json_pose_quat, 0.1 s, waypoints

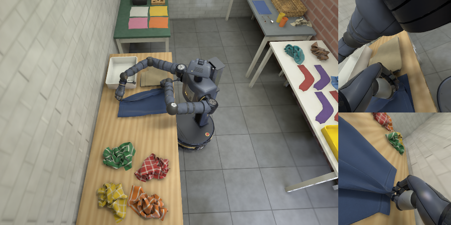R 660 -323 43, 27 -3 -96, 58 80 13, 0, tips 17 50 120, 22 61 126, 4 54 124, -12 51 122, -27 53 109. L 227 -230 57, 0 0 -100, 14 99 0, 0, tips 15 -44 123, 21 -56 126, 4 -53 124, -13 -49 122, -28 -50 109. Base. Camera 747 785 1423, -25 -47 -85, -88 48 -1
{"right": {"position": [0.660, -0.323, 0.043], "rotation": [0.133, 0.312, 0.940, 0.026], "gripper": 0.000, "thumb": [0.017, 0.050, 0.120], "index": [0.022, 0.061, 0.126], "middle": [0.004, 0.054, 0.124], "ring": [-0.012, 0.051, 0.122], "little": [-0.027, 0.053, 0.109]}, "left": {"position": [0.227, -0.230, 0.057], "rotation": [0.003, 0.072, 0.997, -0.002], "gripper": 0.000, "thumb": [0.015, -0.044, 0.123], "index": [0.021, -0.056, 0.126], "middle": [0.004, -0.053, 0.124], "ring": [-0.013, -0.049, 0.122], "little": [-0.028, -0.050, 0.109]}, "base": [0.000, 0.000, 0.000]}

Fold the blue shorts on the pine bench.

{"right": {"position": [0.658, -0.328, 0.040], "rotation": [0.131, 0.312, 0.940, 0.042], "thumb": [0.019, 0.072, 0.107], "index": [0.020, 0.037, 0.117], "middle": [0.004, 0.047, 0.121], "little": [-0.028, 0.054, 0.109]}, "left": {"position": [0.224, -0.233, 0.051], "rotation": [-0.001, 0.071, 0.997, 0.001], "thumb": [0.020, -0.072, 0.107], "index": [0.019, -0.035, 0.116], "middle": [0.004, -0.045, 0.120]}}
